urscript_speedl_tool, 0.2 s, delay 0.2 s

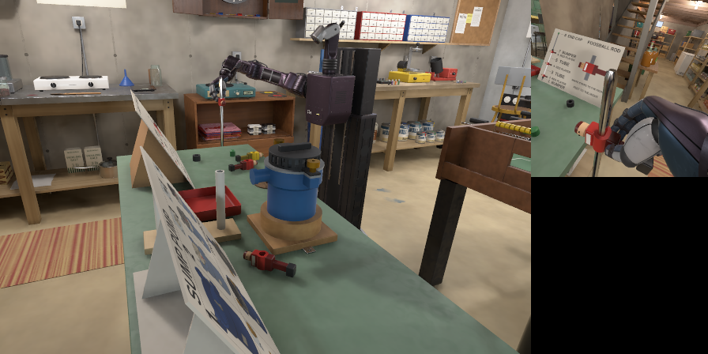R -203 251 1572, 18 87 -45, -90 -4 -43, 12, tips 12 24 105, 20 50 106, 5 49 106, -8 36 47, -18 35 42. Base. Camera 1245, 1 37 93, 100 -3 0

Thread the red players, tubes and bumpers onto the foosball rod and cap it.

speedl(in_tool([-0.113, -0.010, 0.206, 0.00, 0.00, 0.00]), a=5)
rq_move(254)
set_thumb([0.000, 0.000, 0.000])
set_index([0.000, 0.000, 0.000])
set_middle([0.000, 0.000, 0.000])
set_ring([0.000, 0.000, 0.000])
set_little([0.000, 0.000, 0.000])
set_base([0.000, 0.000, 0.00])
